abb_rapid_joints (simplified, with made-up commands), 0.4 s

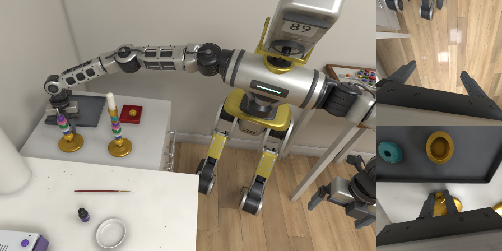R joints 58 77 -84 32 121 -71 -91, 323 -700 17, 16 13 -98, -61 79 1, 24. L joints 102 65 -89 119 100 -98 54, 373 265 218, 0 0 -100, 0 100 0, 110. Torso joints 260. Base. Camera 789 -37 819, -65 -21 -73, -38 92 8
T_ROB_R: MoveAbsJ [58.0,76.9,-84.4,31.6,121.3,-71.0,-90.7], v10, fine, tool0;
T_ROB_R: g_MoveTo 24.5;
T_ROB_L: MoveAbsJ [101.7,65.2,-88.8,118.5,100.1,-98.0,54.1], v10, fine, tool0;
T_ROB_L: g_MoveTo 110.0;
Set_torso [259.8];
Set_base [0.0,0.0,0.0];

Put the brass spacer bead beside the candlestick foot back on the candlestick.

T_ROB_R: MoveAbsJ [61.6,81.2,-83.3,36.4,117.4,-73.3,-89.0], v80, fine, tool0;
T_ROB_R: g_MoveTo 13.4;
T_ROB_L: MoveAbsJ [101.7,65.3,-88.7,118.6,100.1,-98.0,54.1], v10, fine, tool0;
